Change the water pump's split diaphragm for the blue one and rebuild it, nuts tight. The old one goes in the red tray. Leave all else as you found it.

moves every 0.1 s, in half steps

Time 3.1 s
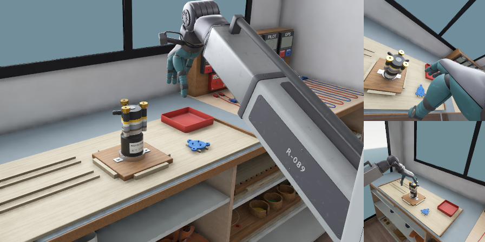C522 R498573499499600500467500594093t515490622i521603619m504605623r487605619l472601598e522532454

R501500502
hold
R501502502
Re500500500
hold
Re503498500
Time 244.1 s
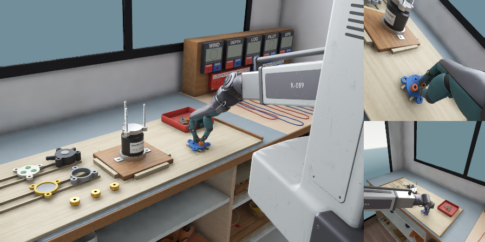C522 R519630538500600500412500548007t515539621i523559622m505562623r492528564l483531557e553573506

hold
hold
R501504502500498500500t500504499i500498500m500497499r500500499l501500500
Rt501500500i500501500m500500501r500500501l501500500
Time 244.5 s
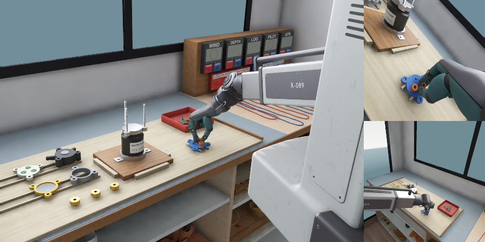C522 R519630538500600500412500548007t515539621i523559622m505563622r492528564l483531557e553573506

Rt500499500m500501500r499500500l500500501
Rt500499500r500500499l500500501
R501500502t500499500i500501500m500501500r500500499
R500494503t500498500i500501500m500501500
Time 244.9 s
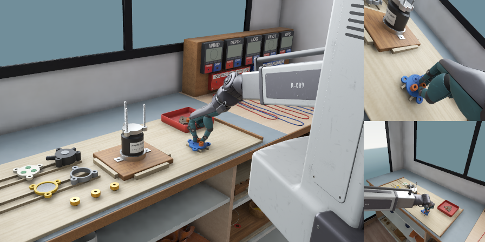C522 R519630538500600500412500547010t515537621i523561622m505564623r492528565l483531557e553572506

R499482506500502500500t500495500i500505501m500504500
R499470513
R496466535500504500500t500495500r500500503l500500502
R491470559500506500500i500501500r499501505l500499505
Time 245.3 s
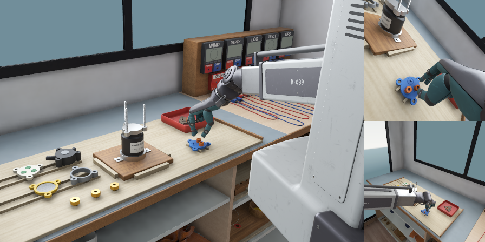C522 R518625541500600500413500549019t515533621i523565623m505568623r492528565l483531557e552568508

R485478582500510500500t500497500m501499500l499501507
R483486599500514500500r499502508l500500507
R480492616500518500500m501498501l500502509
R480498623500520500500r500502506
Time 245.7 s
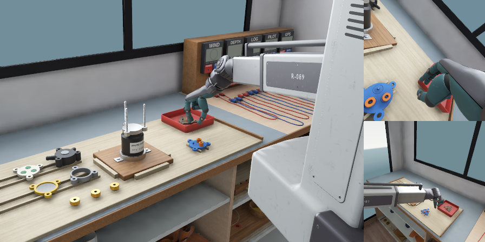C522 R514621561500600500418500557021t514530621i523565623m506567623r491530574l482531566e547566526

R482506614501518502500m500499500r500501503
R483510599503514500500t501500501
R488516573503508500500
R494518549500506500500l500500501
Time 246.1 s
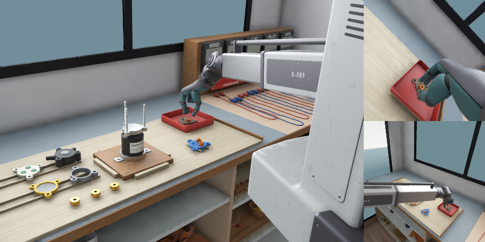C522 R511623581500600500424500565021t515530622i523565623m506566623r492531578l482532569e542568544

R498518524
R499516508
R501510502503500500500
hold
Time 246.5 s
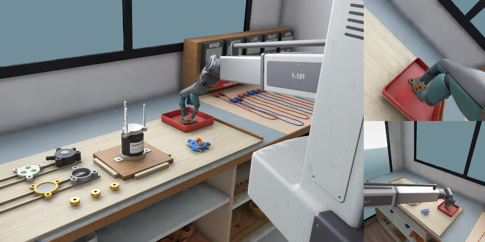C522 R510627585500600500425500566020t515530622i523565623m506566623r492531578l482532570e541571547

hold
R500500500
hold
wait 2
R500506503
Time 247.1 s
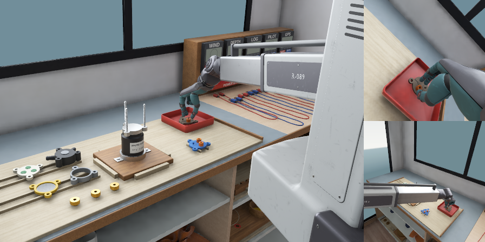C522 R510627585500600500425500566020t515530622i523565623m506566623r492531578l482532570e541571546

R501514504
R501518504
R501516502
R500514500
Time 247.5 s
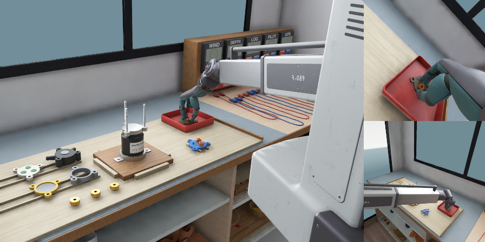C522 R510630585500600500425500566020t515530622i523565623m506566623r492531578l482532570e541574547

R500510500
R501506502
R501504502
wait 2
Rt500504500i500496500m500497501
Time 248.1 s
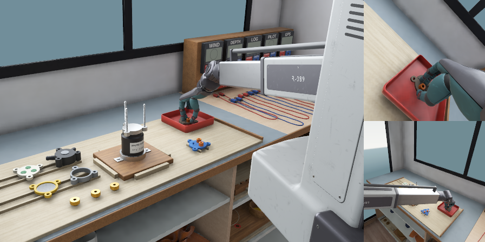C522 R510631585500600500425500566020t515530622i523565623m506565622r492531578l482532570e541575547

R501502502498498501500t500506499i500494499m500496500
Rt500506500m500495500
Rt500505500i500496499m500495500
Rt500499500m500495500
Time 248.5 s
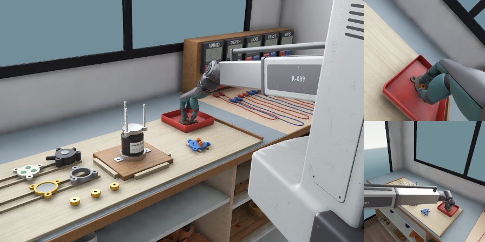C522 R510631585499600500424500565010t515534622i523559622m506561623r492531578l482532570e541575548

Rm499500500
Ri500501500
Rm500501500
R501502502500502500500
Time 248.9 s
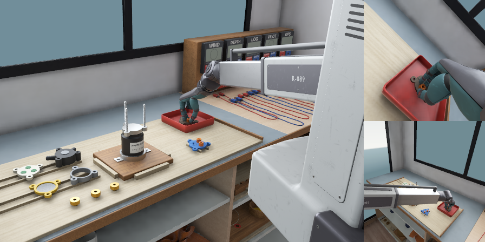C522 R510631585499600500424500565012t515532622i523559622m506560622r492531578l482532570e541575548

Rt500504499i500504501m501500500
R500500500t500509497i500502500m500497499r500500498l501500499
R500496500t501513496i499499500m500495498r500499496l501499496
R501486502i499497499m499494498l502499496
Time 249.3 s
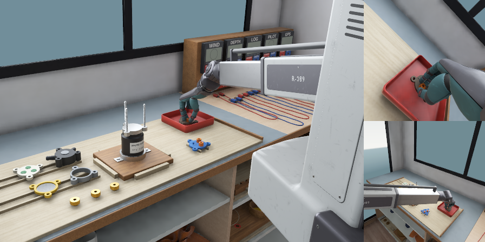C522 R510631585500600500425500566009t516536621i523561622m506560623r492531577l482532568e541575547

R502474499t500509497m499493497r500499496l502499496
R502464486500502500500i500497499m499491496r500499496l502500496
R503460466500506500500r500499496l501499496
R504466438500512500500r500499496l501499496
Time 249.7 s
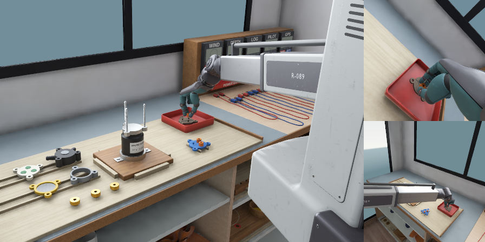C522 R510624582500600500426500567007t516537621i523559622m505560623r492530572l484531563e541569543

R506474412500520500500t499508497i500498500m500492497r500499496l500500497
R507484396499526498500
R508492391499528498500t498508497r500499496l500500498
R506500392500528500500
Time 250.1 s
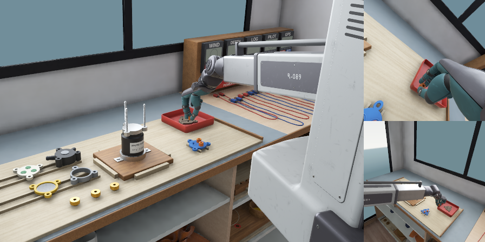C522 R511620561500600500438500579007t516537621i523559622m506560623r492529569l484530559e541565519

R507506396500528500500r500500496l500501498
R507510401500524500500
R506512412500520500500
R505516432497514500500r500500497
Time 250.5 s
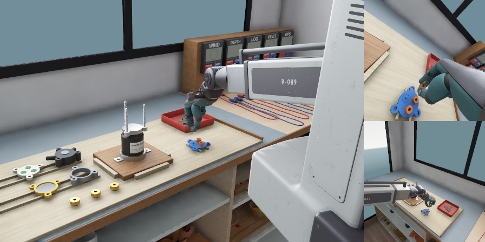C522 R513622540500600501454499589007t516537621i523559622m506560623r492529566l483531557e540566496

R503520453497508500500
R501520477
R500518493
R501510502
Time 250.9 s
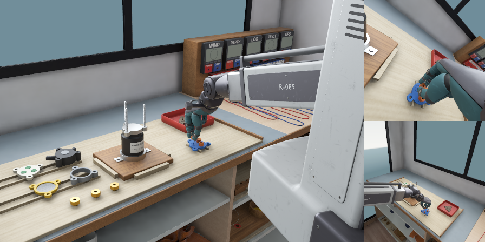C522 R513626533500600500457500590007t516537621i523559622m506560623r492528564l483531557e540569489

hold
hold
hold
Rt497507497m500491496
hold
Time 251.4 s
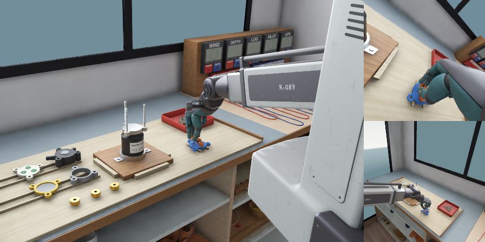C522 R513626533500600500457500590007t516537621i523559622m506560623r492528564l483531557e540569490

hold
R500506500
R499512498
R500514503
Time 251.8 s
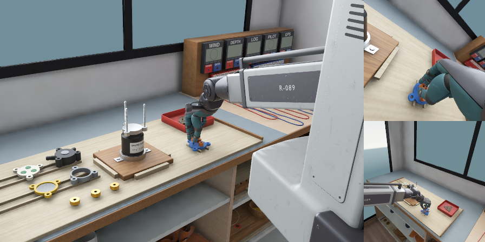C522 R513627533500600500457500590008t515536621i523558622m506560623r492528564l483531557e540570489

R501512504
R501510504
R502508503
R502508503t500508497
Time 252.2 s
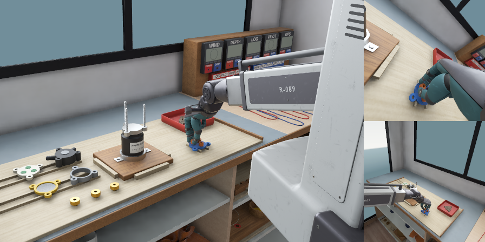C522 R513630533500600500457500590008t515536621i523558622m506560623r492528564l483531557e540571490

R501506502
R500504500
R500504500
R501504502m500493497
